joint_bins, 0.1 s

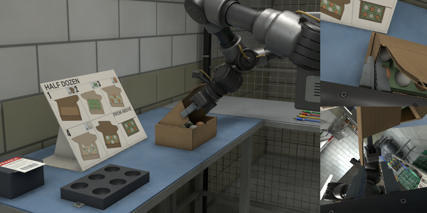R joints 79 48 -95 92 -19 52 2, 530 -134 1054, -18 96 -21, -48 -27 -83, 28. L joints 111 -9 -133 123 -77 -40 54, 539 100 981, 76 8 -65, 11 -99 2, 2. Torso joints 758. Base. Camera -229 1340 1308, 57 -80 -20, -82 -58 0

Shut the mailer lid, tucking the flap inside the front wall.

118 126 137 123 134 137 137 65 128 128 128 128 128 128 128 0 128 128 128 128
